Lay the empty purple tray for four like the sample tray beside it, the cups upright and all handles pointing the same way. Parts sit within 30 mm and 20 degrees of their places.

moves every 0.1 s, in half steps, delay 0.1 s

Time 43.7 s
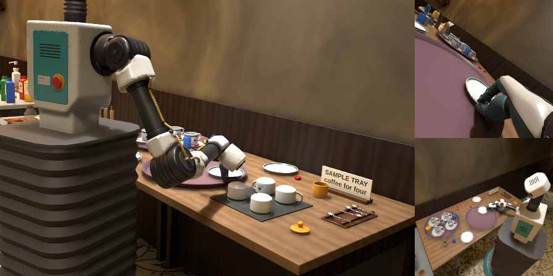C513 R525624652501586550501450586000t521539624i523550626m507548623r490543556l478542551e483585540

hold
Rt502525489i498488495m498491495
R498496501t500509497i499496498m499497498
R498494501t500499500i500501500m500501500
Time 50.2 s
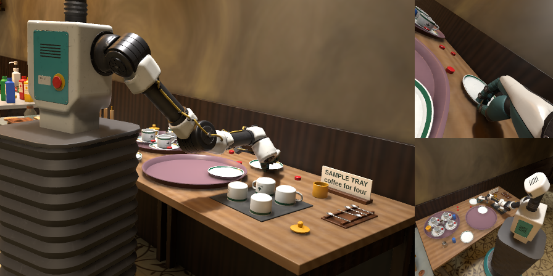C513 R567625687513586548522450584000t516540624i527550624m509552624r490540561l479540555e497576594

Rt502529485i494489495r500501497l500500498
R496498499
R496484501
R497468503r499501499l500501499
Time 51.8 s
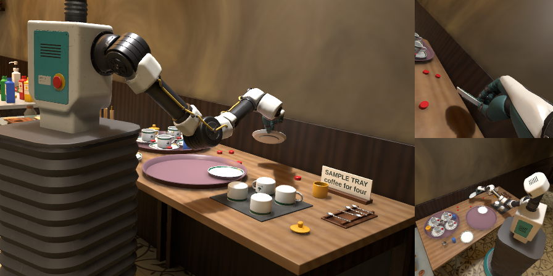C513 R567585686511587548518451585000t516542623i525552625m505553626r490542556l478542551e504573585

R489496386502480501500t503526487r500501500
R488496388502482501500
R486496387500482500500
R485496397499482502500
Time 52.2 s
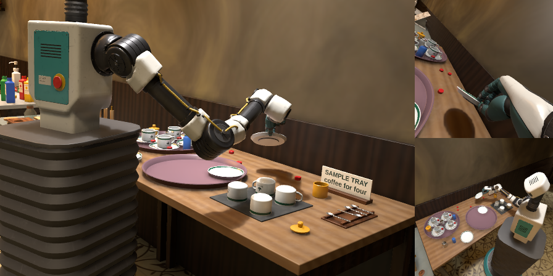C513 R566585665506587549508450586000t515542623i525552625m505553626r490543556l478542551e510570562

R491496434499488502500
Ri494485493m500483490
hold
R499498502
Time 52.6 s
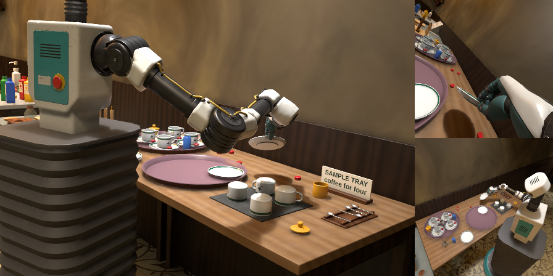C513 R563585651501587549501451587000t515542623i524552625m505553626r490543556l478542551e515559545

Rm499485491
R499496498t502525488i499482492m499487492 B500506500
B499517500
B499529500
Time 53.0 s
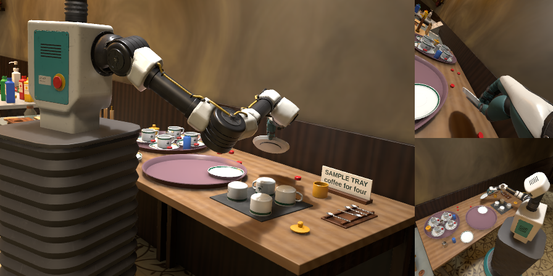C513 R564585651500587549501451587000t516542623i523553626m505552625r490543556l478542551e514559545

Rt500527487i492488494m501483490 B499539500
B499549500
B498556500
Rt500526487i495484492 B498561500
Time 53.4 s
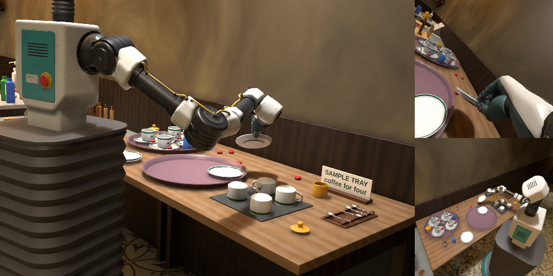C513 R546585661501587549501451587000t516542623i524553626m505552626r490543556l478542551e494559556

B498563500
B498564500
R501496498 B498564501
B498560501
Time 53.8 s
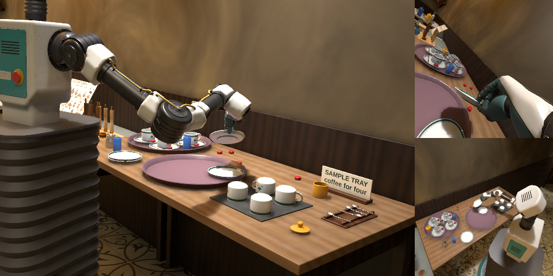C513 R525585673501587549501451587000t517541624i528551625m505553626r490543556l478542551e476559566

B499554500
B499546500
B499537500
B499526500
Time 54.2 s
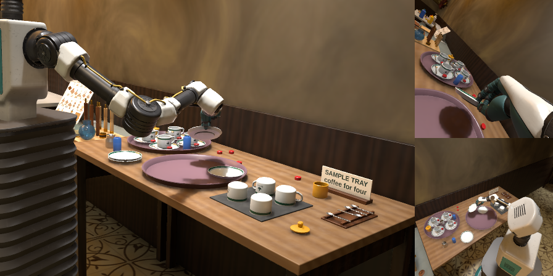C513 R503585685501587549501451587000t517541624i527551625m505553626r490543556l478542551e455559578

B499514500
Rt499527487m500483489
hold
hold
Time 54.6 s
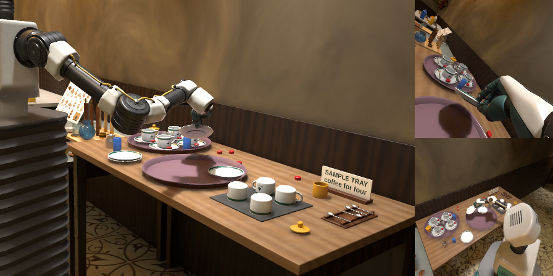C513 R497585688501587549501451587000t516541624i527551625m505553626r490543556l478542551e448559581

hold
Ri492484492m499483489
hold
hold
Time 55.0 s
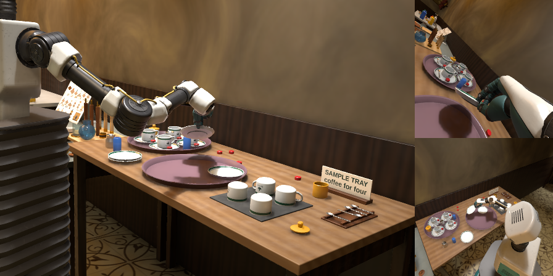C513 R497585688501587549501451587000t516542623i524551625m506553626r490543556l478542551e448559581

Rt501526488i497484493m498485491
hold
hold
R501536504
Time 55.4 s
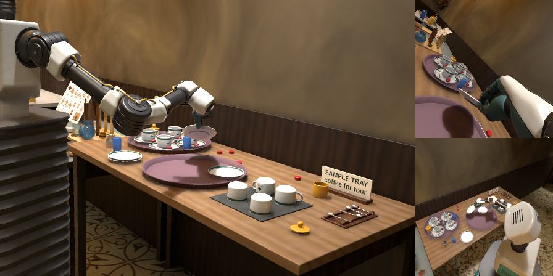C513 R497585688501587549501451587000t514542623i521553626m506552626r490543556l478542551e448559581

R504576507
R505590510502500501500
R506576506t501525488i498483492m498484490
R501558496
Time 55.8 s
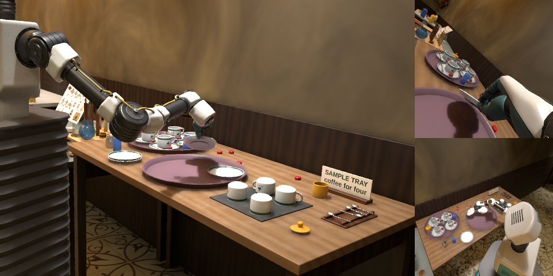C513 R499600689500587550501450587000t514542623i521553626m506553626r490543556l478542551e444568589

R498544487
R496540478m497486491
R495538474
R497540474
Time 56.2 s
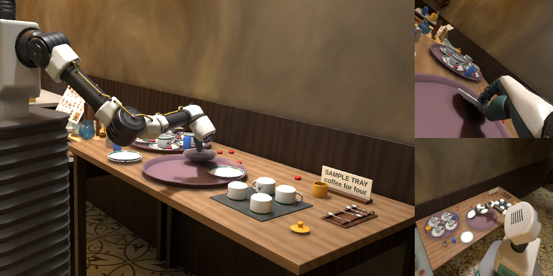C513 R499610687500587550501450587000t515542624i523552626m508553626r490543556l478542551e443569589

R496542478m498484490
R496540484
R498536487
R498526493
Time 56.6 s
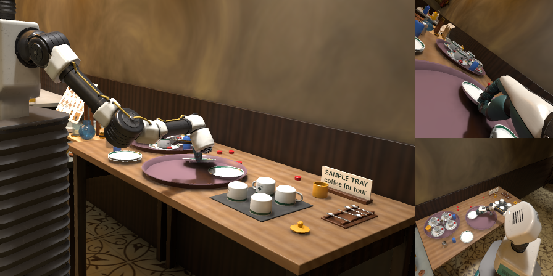C513 R499619683500587550501450587000t515541624i523551625m507552625r490543556l478542551e441571588

R497518497
R496508499t501527486i497486493m498486491
hold
hold
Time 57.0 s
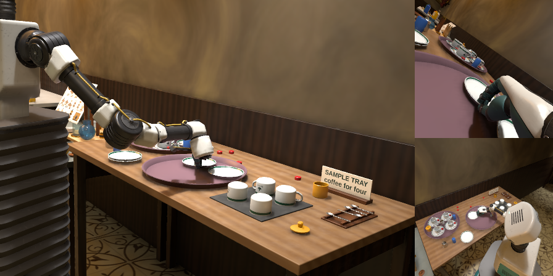C513 R499624682501586550501450586000t514540624i523550625m506551624r490543556l478542551e440572590

hold
Rt500515494i498493497m499493496
R498494499t500500501i500500501m500500501
R498492499t500498500i500502500m500502500
Rt500497500i500504500m500504500
R498492501t500492499i500511499m500511500r500499502l500499501
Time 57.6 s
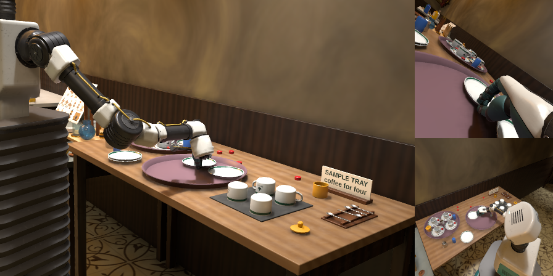C513 R499624681500587550501450587000t515537625i523552625m506553625r490543556l478542551e441572589

R498488501t500491499i500512500r500498504l501497503
R498472499i500508500r500499503l501498505
R498452499t500498500r500499506
R498424499l500500502
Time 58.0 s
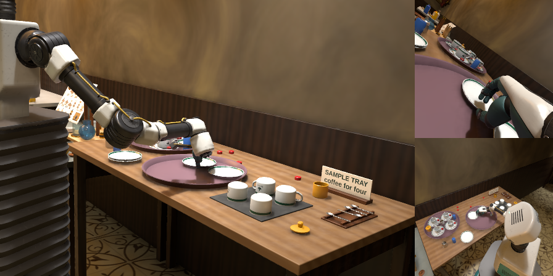C513 R499620682501587550501450587020t515529624i523563625m506563625r490541560l479539555e441571588

R496406501t500502501r500499505l500500502
R484406504500494500500r500500502
R469420507500488500500r500500502l500500502
R450440514500478500500
